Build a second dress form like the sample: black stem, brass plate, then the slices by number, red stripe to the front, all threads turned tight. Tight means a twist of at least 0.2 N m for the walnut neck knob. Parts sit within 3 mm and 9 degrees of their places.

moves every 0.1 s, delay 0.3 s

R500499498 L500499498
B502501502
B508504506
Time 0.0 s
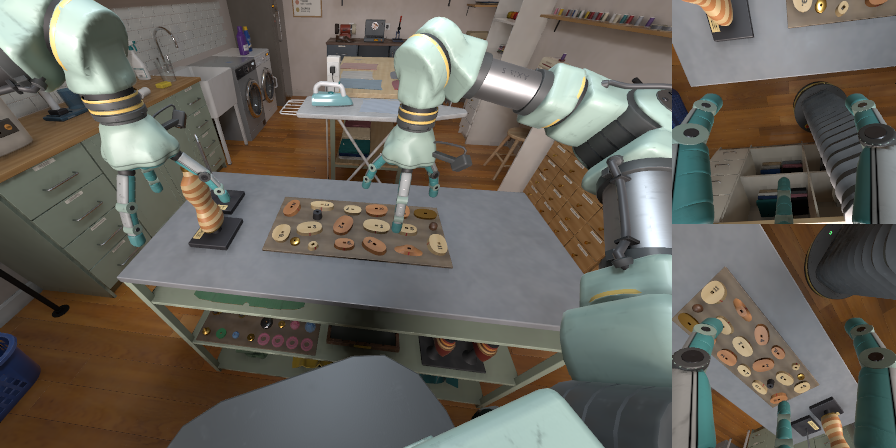C544 R534578351500600500405500470142t500418647i571541647m429541647e598535326 L432569336500600500595500530142t500582647i571459647m429459647e390523280 E482543

L499499499 B516509512
R496499501 B524514518
B532518523
B539522528
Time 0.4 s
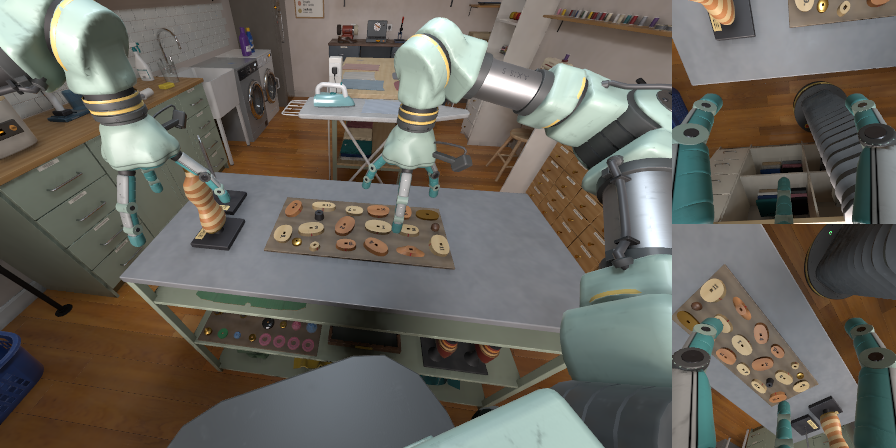C543 R533578352499600500405499470142t500418647i571541647m429541647e596535328 L431569336499600500596501530142t500582647i571459647m429459647e388523282 E482543

B545526533
B548529536
B551530538
B552531539
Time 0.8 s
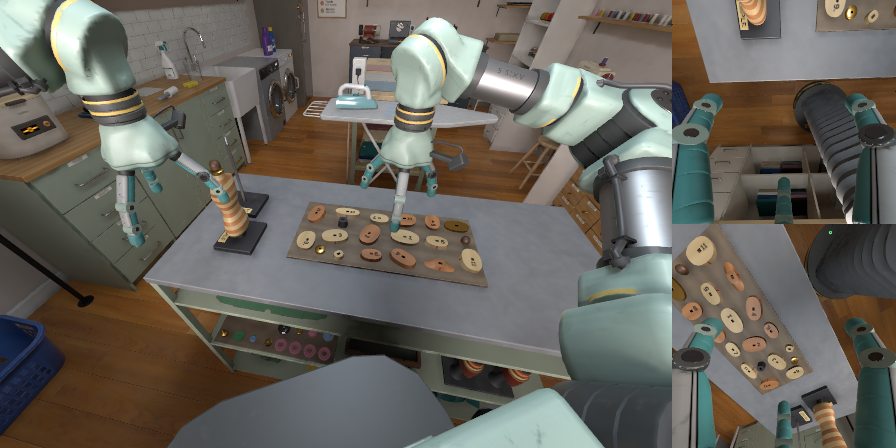C544 R533578352500600499405500470142t500418647i571541647m429541647e597535327 L431569336500600500595500530142t500582647i571459647m429459647e389523280 E482543

B553531540
B552530539
B549529537
B545527534
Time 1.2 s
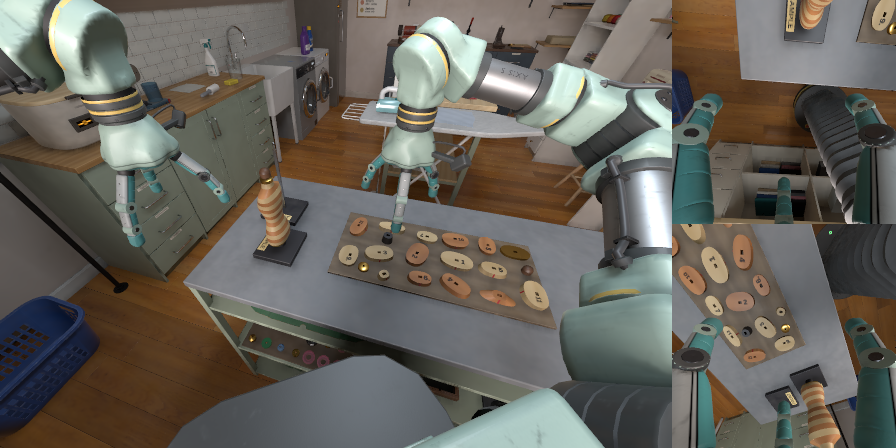C544 R534578351500600500405500470142t500418647i571541647m429541647e598535326 L431569335500600500595500530142t500582647i571459647m429459647e389523280 E482543

R501498497 B540523530
B534519525
B527515520
B519511514
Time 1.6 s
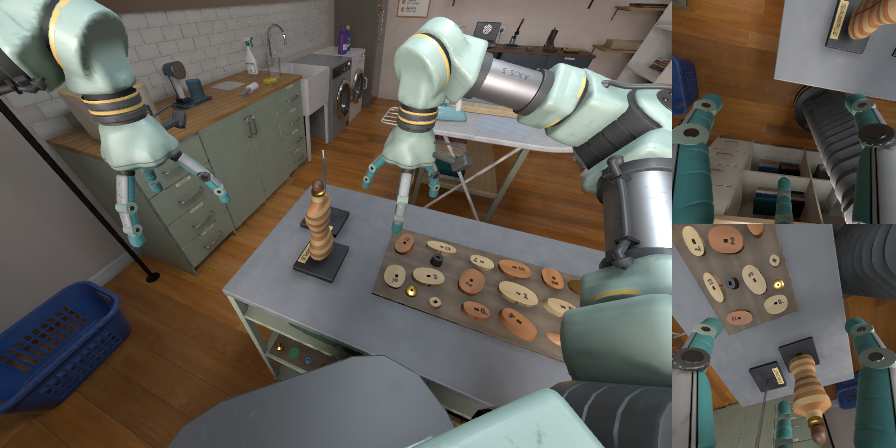C544 R534578350500600499405500470142t500418647i571541647m429541647e602535322 L432569335500600500596500530142t500582647i571459647m429459647e393523278 E483543

B511506508
hold
hold
hold
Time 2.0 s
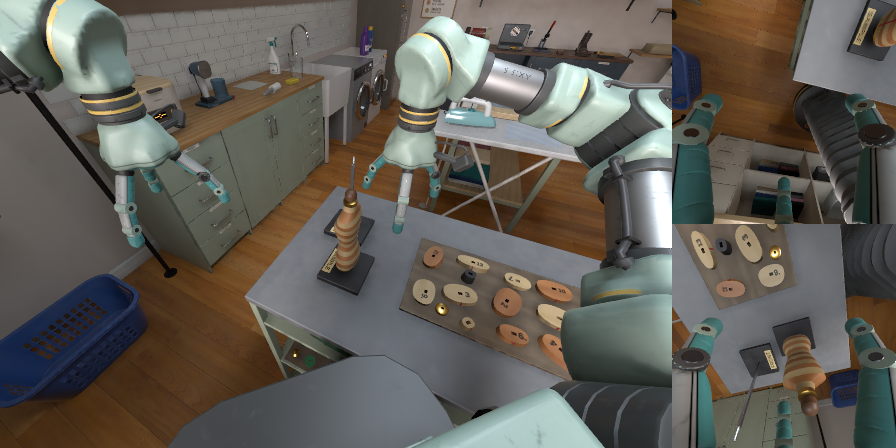C544 R534578350500600500405500470142t500418647i571541647m429541647e600534324 L432569335500600500596500530142t500582647i571459647m429459647e391522279 E483543

hold
hold
hold
hold
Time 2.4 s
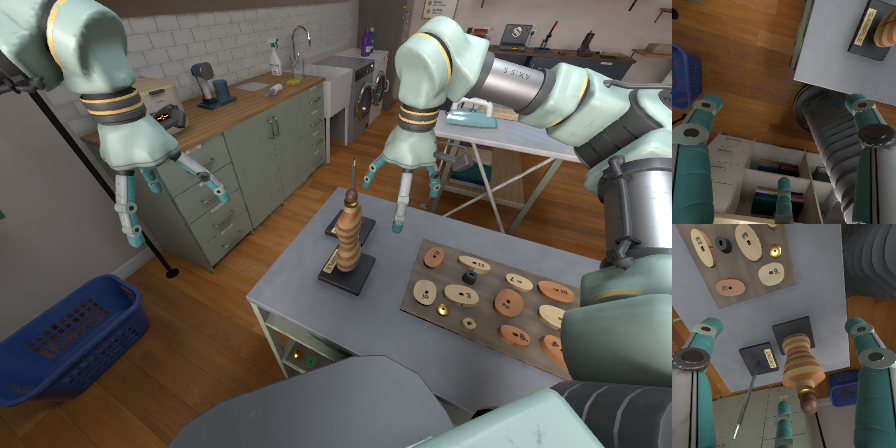C544 R534578351500600500405500470142t500418647i571541647m429541647e598535327 L432569335500600500596500530142t500582647i571459647m429459647e389523280 E482543

hold
hold
hold
hold
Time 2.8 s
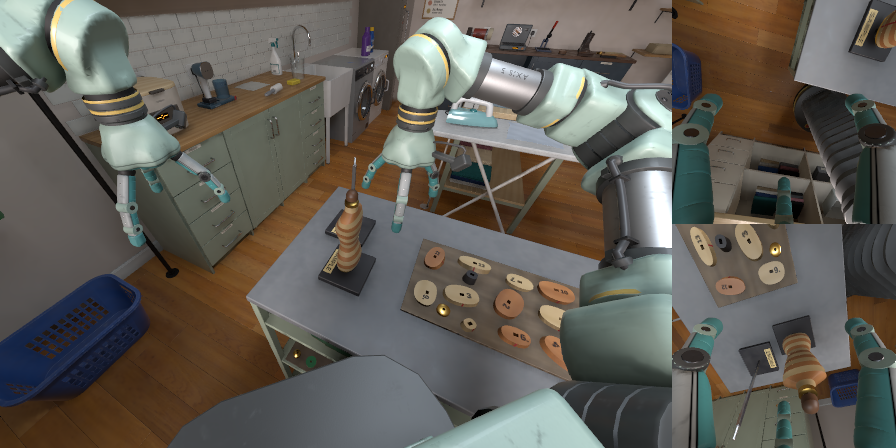C544 R534578351500600500405500470142t500418647i571541647m429541647e598535326 L432569336500600500596500530142t500582647i571459647m429459647e390523280 E482543

hold
E492500
E468499
E434498
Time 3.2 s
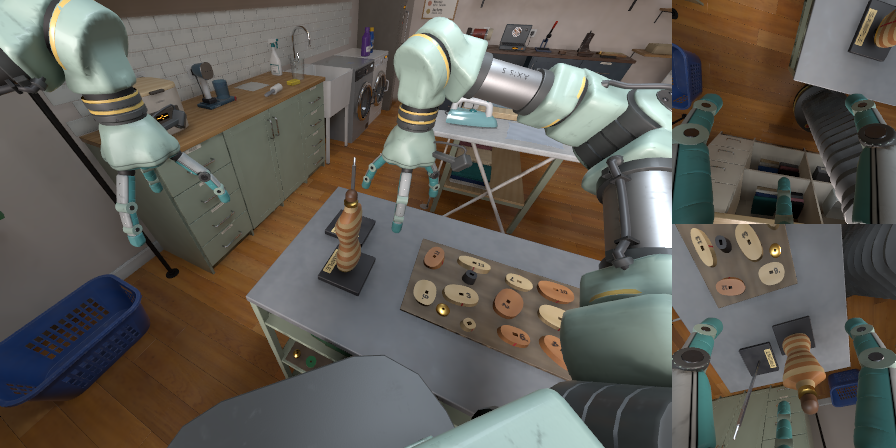C544 R534578351500600500405500470142t500418647i571541647m429541647e598535326 L432569336500600500596500530142t500582647i571459647m429459647e389523280 E482543

E401498
E380497
E376497
E392497
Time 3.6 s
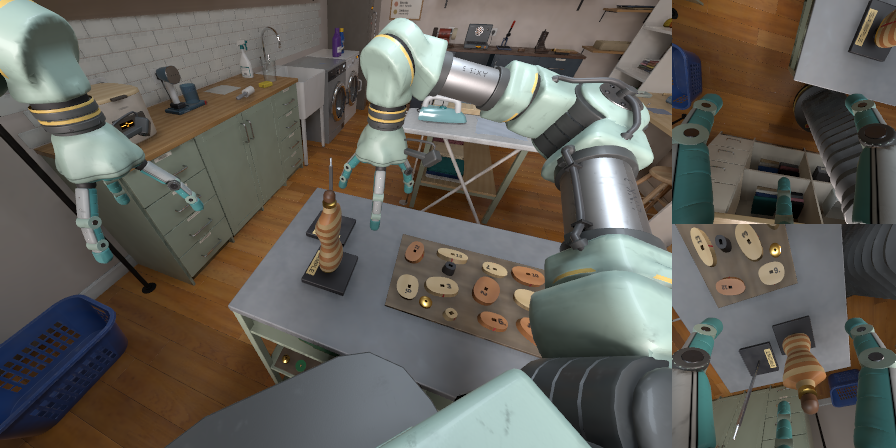C543 R516578354500600500410500457142t500418647i571541647m429541647e584535339 L417569325500600500590500543142t500582647i571459647m429459647e384523264 E474543

E425498
hold
hold
hold
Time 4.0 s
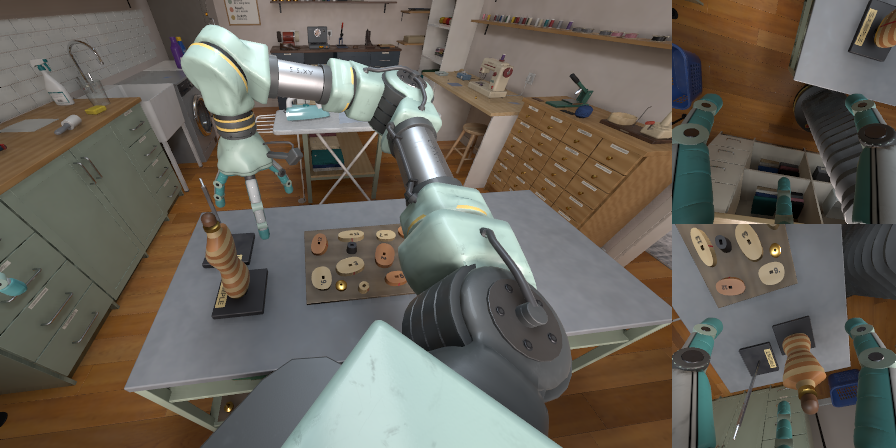C543 R453579346500600500443500418142t500418647i571541647m429541647e519535365 L382569271500600500557500582142t500582647i571459647m429459647e383523201 E445542

hold
hold
hold
R505503501500502500500t500502500i499499500m501499500
R509508505499505501500t500510500i492495500m508495500
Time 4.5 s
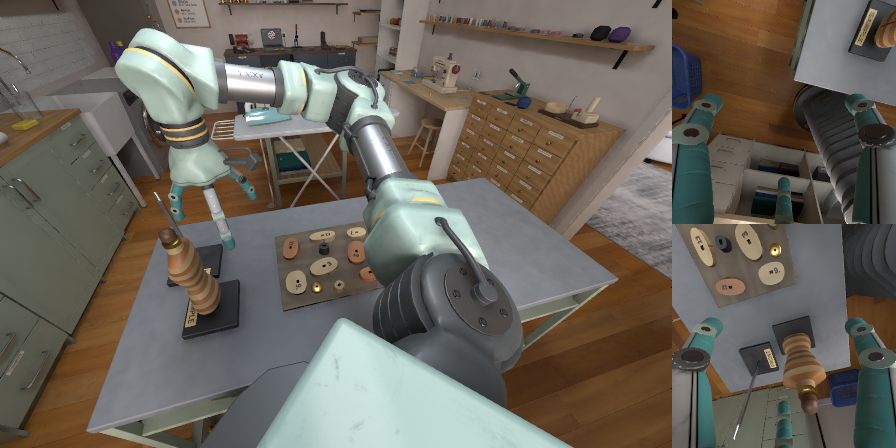C543 R446579342500600500448500415142t500418647i571541647m429541647e511535366 L380569263500600500552500585142t500582647i571459647m429459647e385523194 E441542

R518517512499509501500t500512500i490494500m510494500
R525525519498513502500t500511500i491495500m509495500
R534534526498518502500t500507499i491495499m509495499
R539540530497521503500t500506500i491495500m509495500
R542543531497523503500t500505500i491495500m509495500
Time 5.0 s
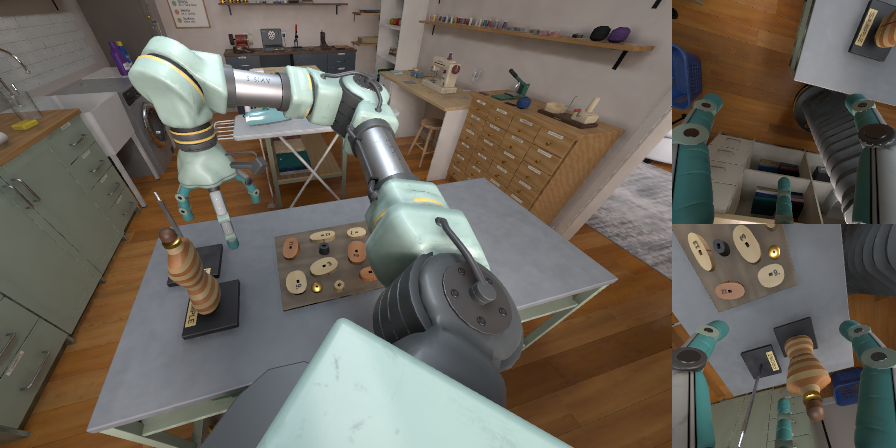C542 R449581344499600499444499417131t500427647i564537647m436537647e515538367 L380569263500600500552500585142t500582647i571459647m429459647e385523194 E441542

R543544531498523503500t500506500i490494500m510494500
R542544530498523503500t500507500i490494500m510494500
R542544530498523503500t500508500i490494500m510494500
R541543530498523503500t500508500i490494500m510494500
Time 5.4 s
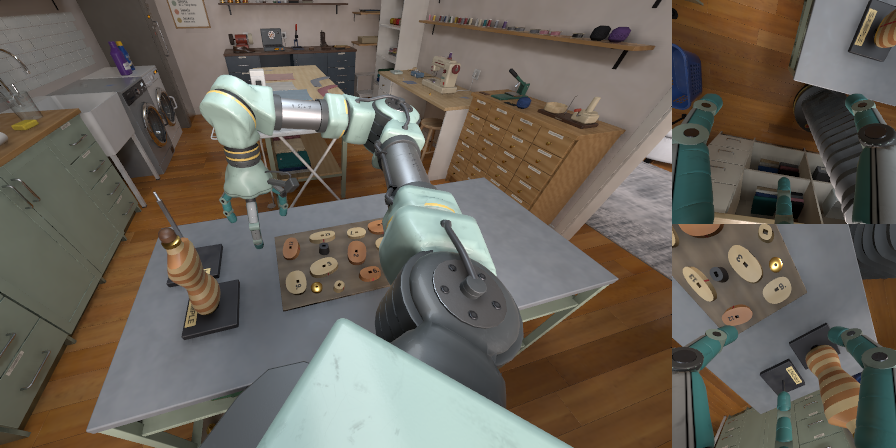C543 R463597355495600496424494435106t500436647i552530647m448530647e537550369 L380569263500600500552500585142t500582647i571459647m429459647e385523194 E441542

R541543531499523504500t500508500i490494500m510494500
R541543530499523504500t500508500i489494500m511494500
R541543529500523504500t500508500i489494500m511494500
R538539527500521503500t500511500i495497500m505497500
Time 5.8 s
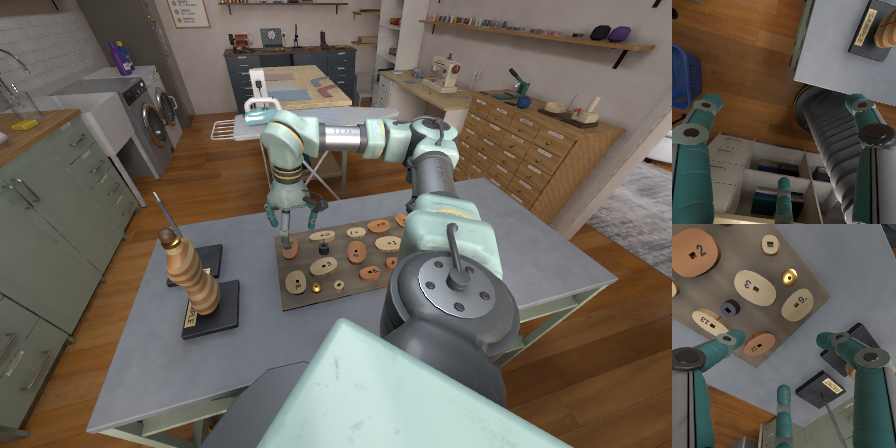C543 R477613366490599495409489459082t500446647i540523647m460523647e555556365 L380569263500600500552500585142t500582647i571459647m429459647e384523194 E441542

R533534524500518503500t500512500i495497500m505497500
R524525517500513503500t500512500
R517517511500509502500t500501499i496498499m504498499
R509508505501505501500t500504499i492495498m508495498
